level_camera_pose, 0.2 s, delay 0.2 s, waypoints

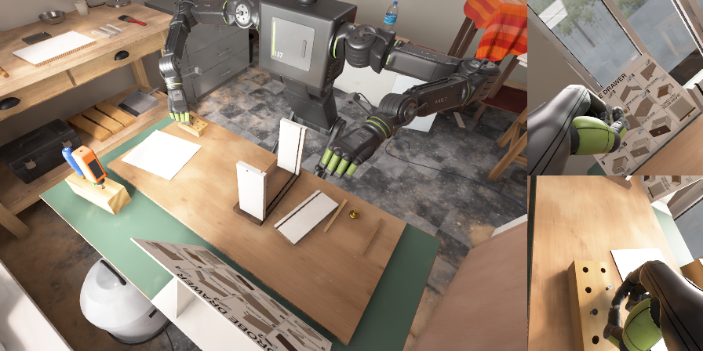R -300 727 939, -2 100 0, 30 1 -95, 0, tips 17 35 106, 19 53 108, 6 44 70, -10 40 62, -21 39 56. L 148 491 436, -39 87 -31, 68 50 54, 0, tips 35 -65 102, 21 -42 64, 6 -40 64, -10 -38 58, -22 -37 54. Base. Camera 1594, 1 74 67, 100 -1 0
R425682485498600500530501405000t500500500i500500500m500500500r500500500l500500500 L537623359461587469568550554000t500500500i500500500m500500500r500500500l500500500 B500500500

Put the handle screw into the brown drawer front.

R426673483499600500529500404000t501504499i500497498m500500495r500500497l500501497 L537623359461587469569550553000m500499501
